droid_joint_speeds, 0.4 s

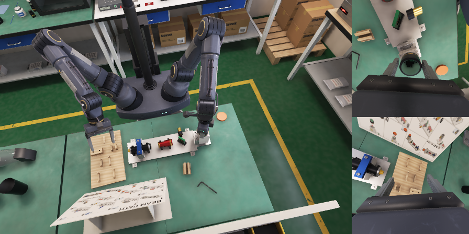R joints -60 -12 -49 132 -64 42 21, 392 -260 174, 54 -10 -84, 37 -87 34, 90. L joints 1 15 3 112 -25 57 -98, 397 238 121, 0 0 -100, -91 42 0, 63. Torso joints 497. Base. Camera 820 74 1049, -50 4 -87, 18 98 -6

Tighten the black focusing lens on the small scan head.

[0.00, 0.00, 0.00, 0.00, 0.00, 0.00, 0.00, 0.18, -0.23, 0.00, -0.27, 0.00, 0.08, -0.03, 1.96, 0.43, 0.000, 0.000, 0.000, 0.000]
